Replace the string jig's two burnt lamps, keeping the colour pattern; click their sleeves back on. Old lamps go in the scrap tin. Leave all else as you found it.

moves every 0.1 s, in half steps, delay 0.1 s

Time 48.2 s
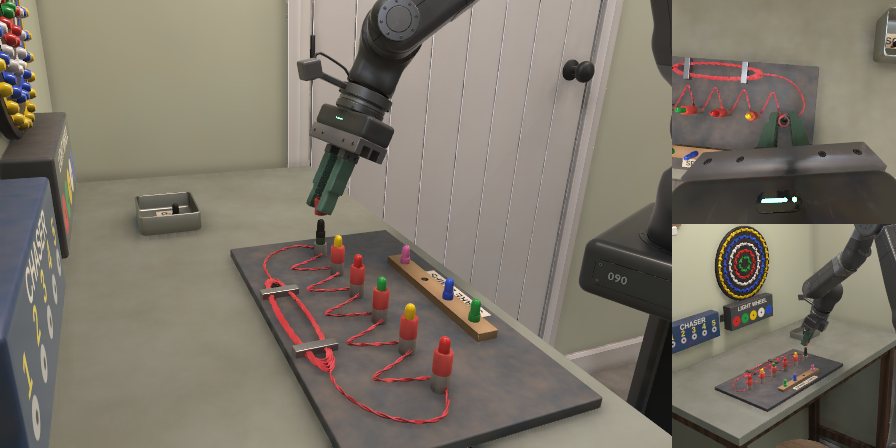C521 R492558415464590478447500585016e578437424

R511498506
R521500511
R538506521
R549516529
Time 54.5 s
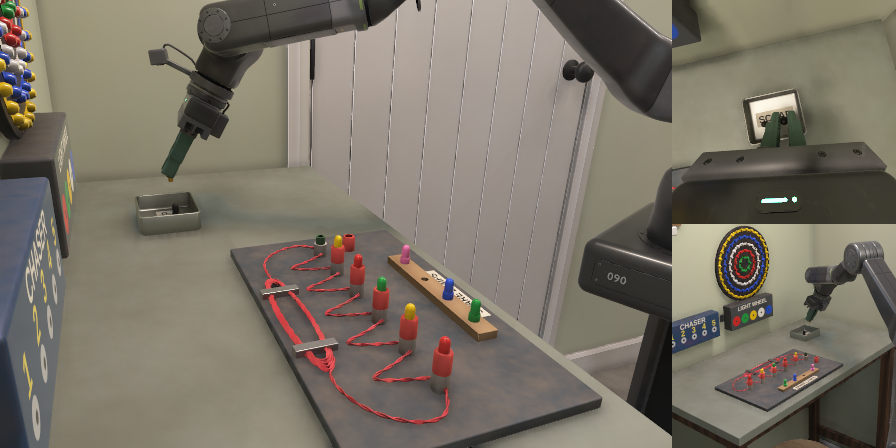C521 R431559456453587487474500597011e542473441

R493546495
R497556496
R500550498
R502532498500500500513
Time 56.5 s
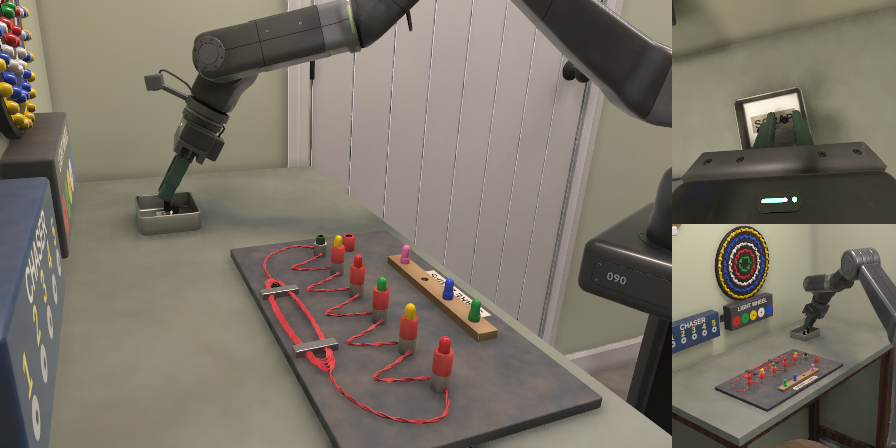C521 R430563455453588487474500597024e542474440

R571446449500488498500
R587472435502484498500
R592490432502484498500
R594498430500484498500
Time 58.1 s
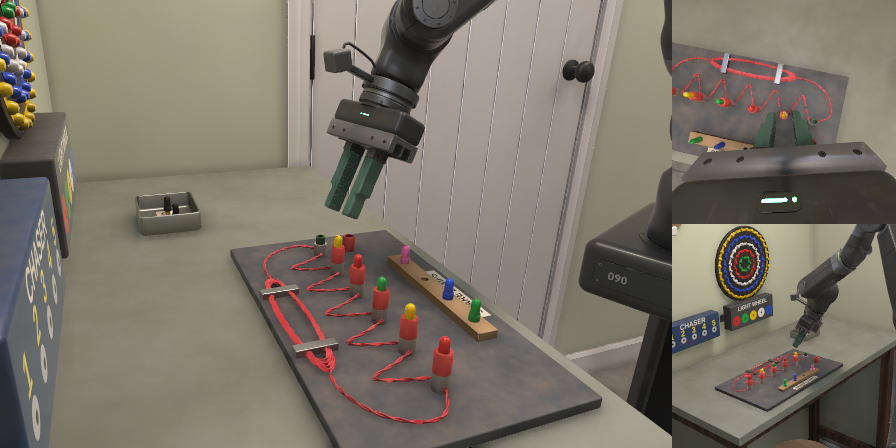C521 R505554399466589471435499576024e589432419

R596498430500484498500
R596498430500484498500
R594500432500484498500
R585508437500484498500
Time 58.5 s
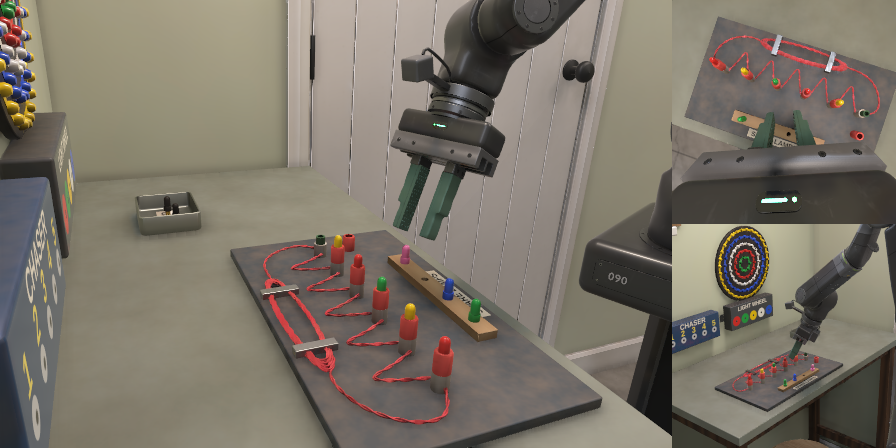C521 R525554384470590468427500568027e600428415

R574518447500486498500
R545526468500492498500
R518528488
R502518498
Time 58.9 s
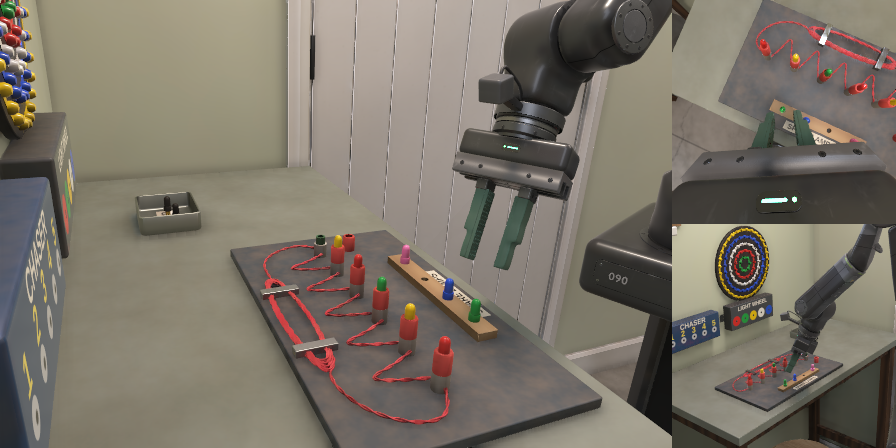C521 R537558374473590467422500562027e602428410

hold
hold
hold
hold
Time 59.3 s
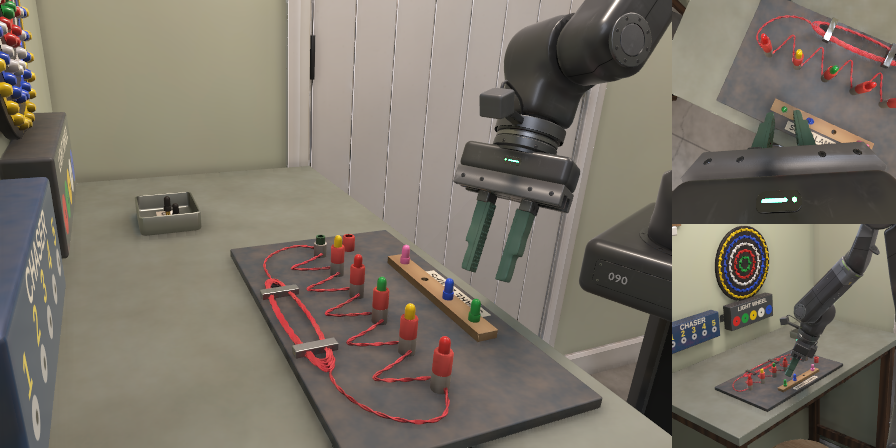C521 R537560374474590466422500562027e601429410

hold
R500500500
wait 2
R502500502
hold
R502502500
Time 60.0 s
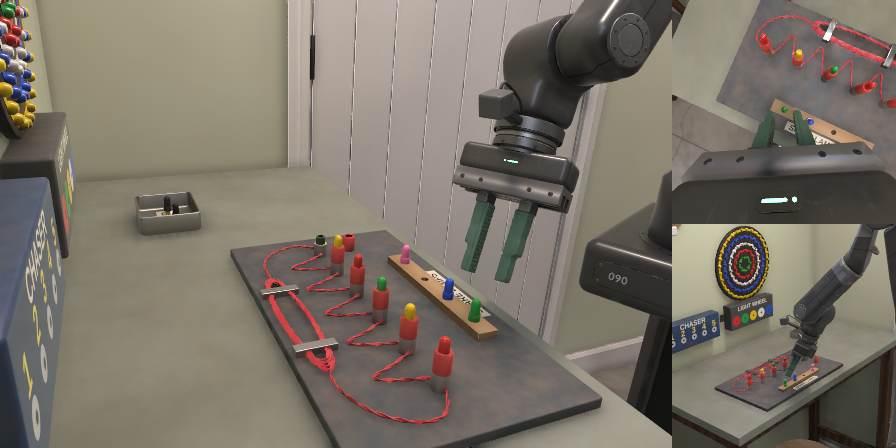C521 R537560374474590466422500562027e601429410

R499510496
R495520493
R491534489
R490540487
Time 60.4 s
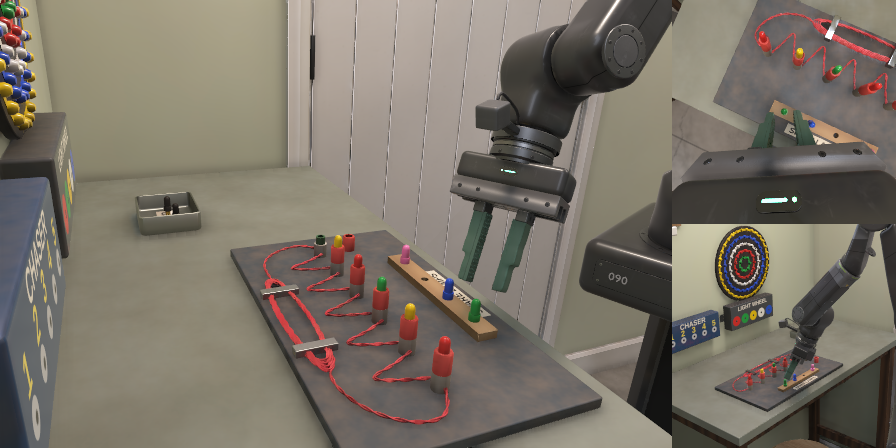C521 R536564373474590466422500562027e597431407

R493536489
R497524494
R498512498
hold
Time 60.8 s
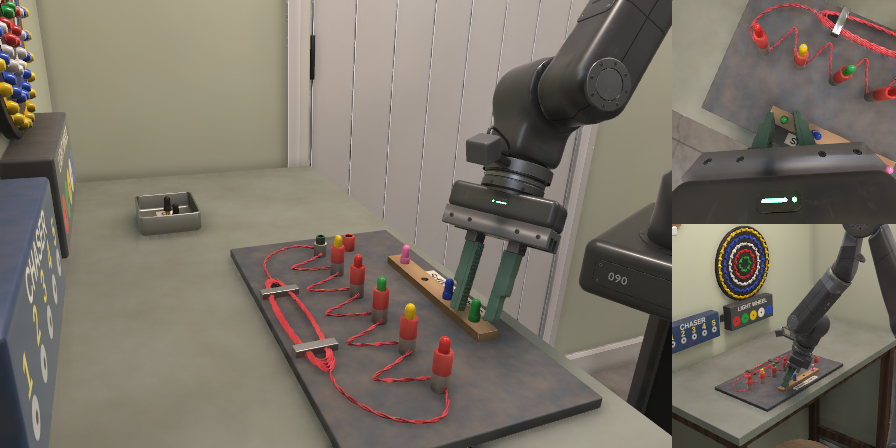C521 R534570371474590466422500562027e591434403

hold
R502498500500500500474
hold
hold
hold
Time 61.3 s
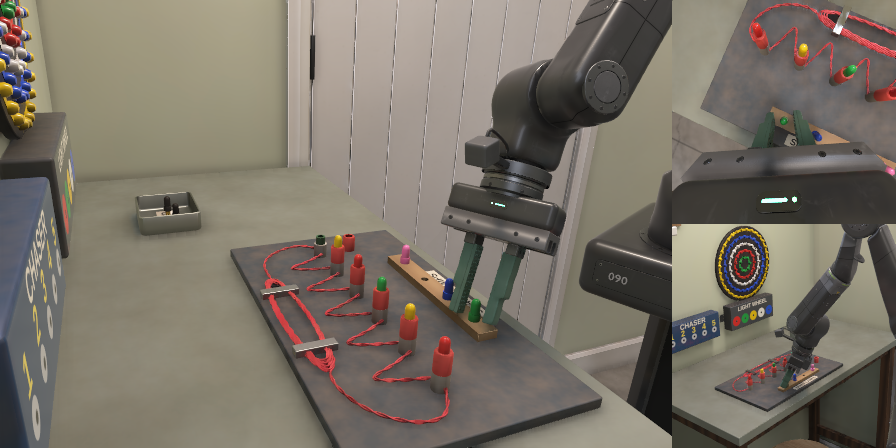C521 R534570371474590466422500562014e591434403

hold
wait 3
R502490500
R502478502
R499460504
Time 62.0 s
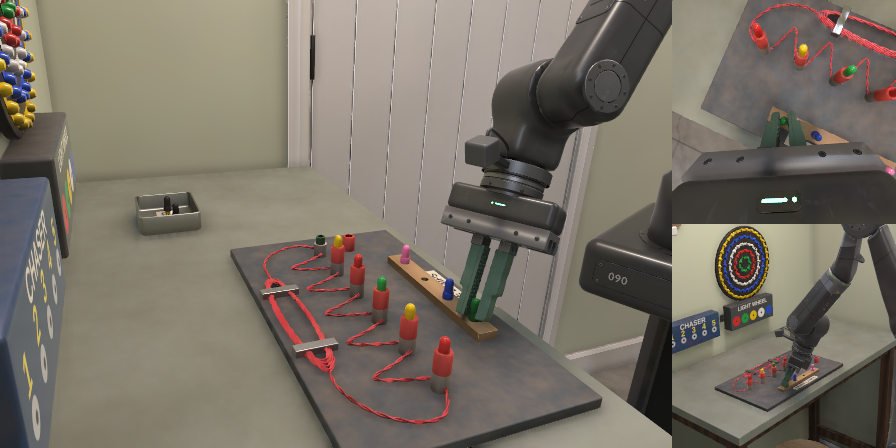C521 R534569371474590466421500562011e593433404

R493446509
R472444530500506500500
R450454554500514500500
R436474570500516500500
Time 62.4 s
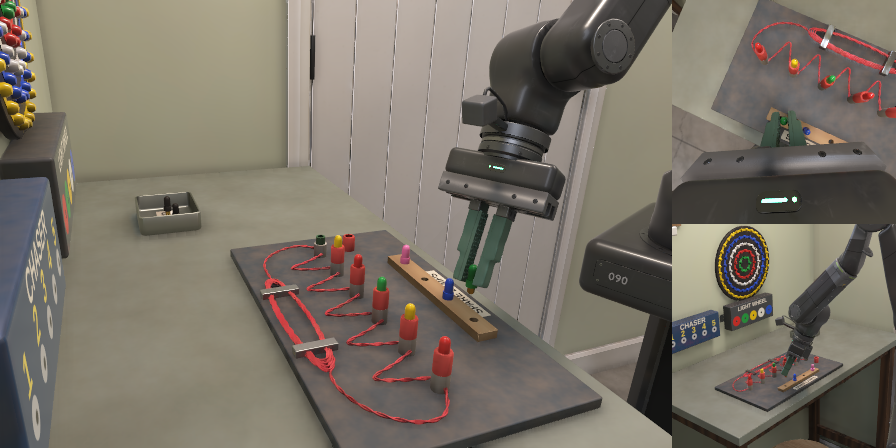C521 R530559375473590467423500564011e598429411

R430490573500518500500
R427500577500518500500
R427500577502518502500
R427500577502518502500
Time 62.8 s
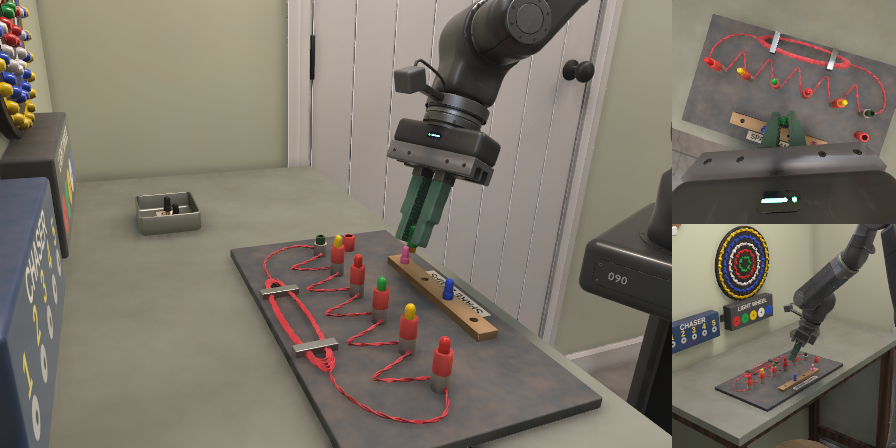C521 R515557391469590470432501573011e590431417

R429498577500518500500
R429498577500518500500
R434500572502516502500
R446512557502514502500
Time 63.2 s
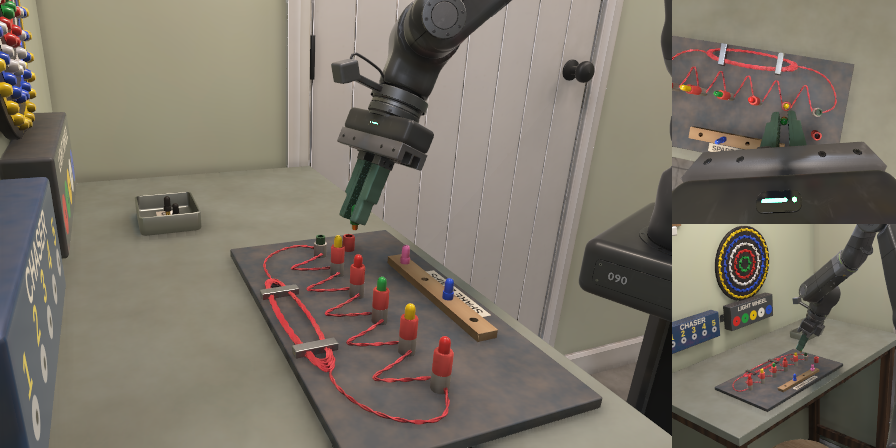C521 R499557408466590475442501582011e582435422

R462522541500510500500
R481526522
R497524508
hold
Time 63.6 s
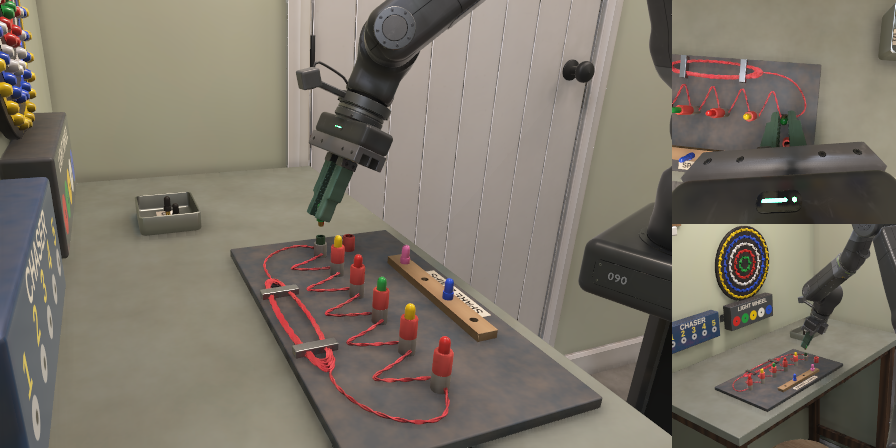C521 R492562415464590477447501585011e575439424

R502502498
R502498498
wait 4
R504496499
hold
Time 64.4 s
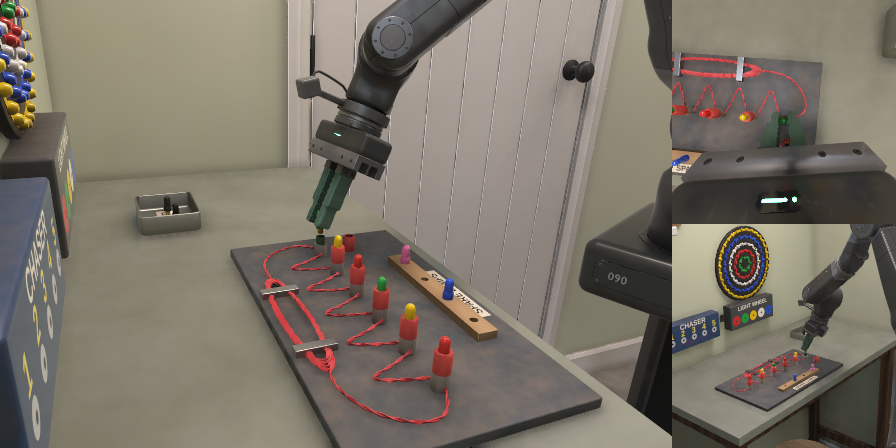C521 R492563415464590477447500585011e575439424

hold
hold
R502508500
R502514500
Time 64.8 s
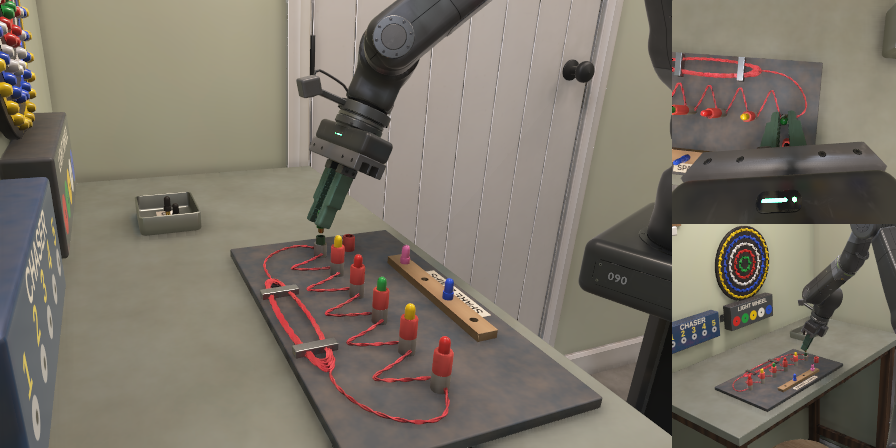C521 R492563415464590477447500585011e574439424

R502510500
hold
hold
R504504501
R502508500
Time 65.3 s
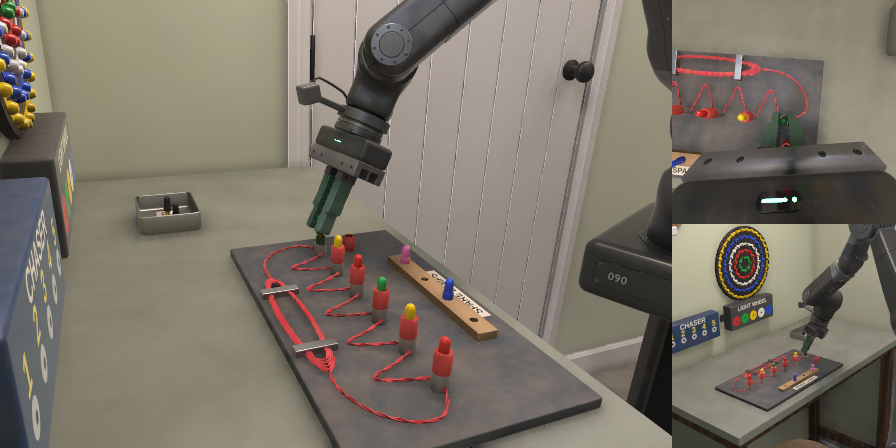C521 R492565415464590477447500585011e573440423

R502510498
R500512498
R500518498502500498500
R500524498
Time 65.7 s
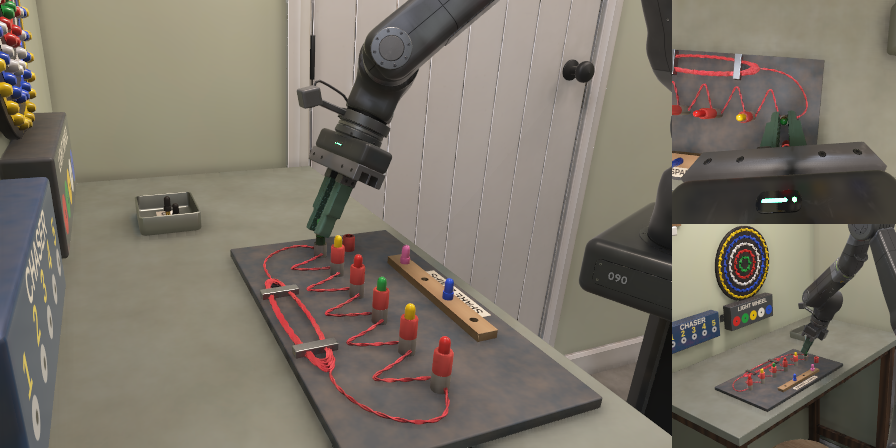C521 R492566415464590477447500585011e572441423

hold
hold
R500514498
R502504498500500498500
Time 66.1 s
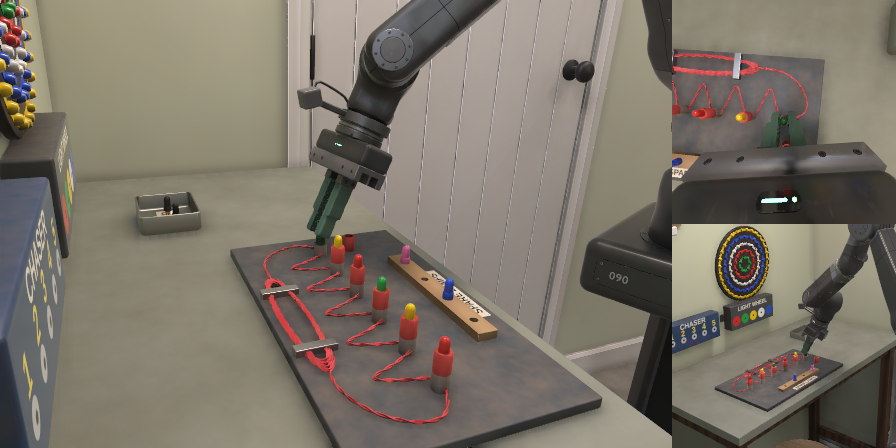C521 R492566415464590477447500585011e572441423

R504498499500500500500
R504494501
hold
hold
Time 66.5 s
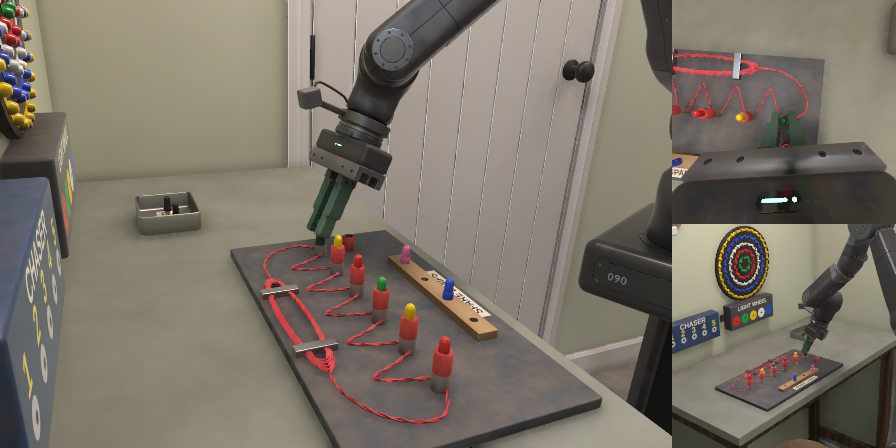C521 R492566415464590477447500585011e573441423

R504496501
R502498498500500500519
hold
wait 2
R504498503
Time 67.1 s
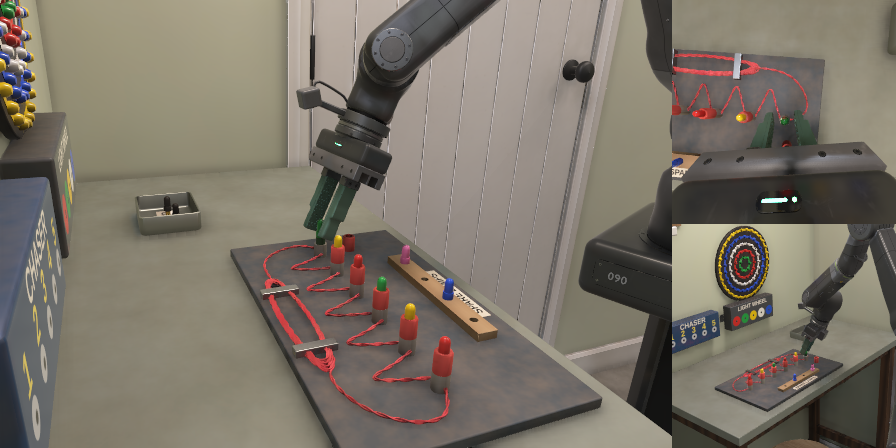C521 R492566415464590478447500585030e573440423

R513498508
R524496513
R541492524
R550490531
